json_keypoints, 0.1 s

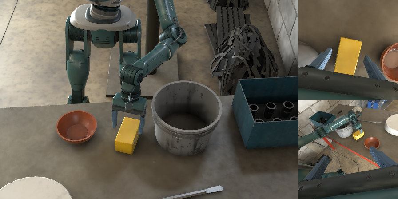R 290 -131 437, 48 65 -59, 79 -62 -4, 110. L 643 147 92, 28 -6 -96, -25 -97 -1, 86. Camera 1615 193 1257, -69 2 -72, -1 100 4
{"right": {"points": [232.8, -209.3, 507.8, 239.1, -91.4, 439.5, 341.4, -171.4, 434.3]}, "left": {"points": [609.0, 153.6, 206.6, 629.7, 95.4, 90.9, 655.8, 198.2, 92.4]}}

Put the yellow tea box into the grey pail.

{"right": {"points": [232.8, -209.5, 507.8, 239.1, -91.5, 439.4, 341.4, -171.6, 434.2]}, "left": {"points": [608.8, 153.8, 205.7, 629.7, 95.6, 90.1, 655.7, 198.3, 91.6]}}
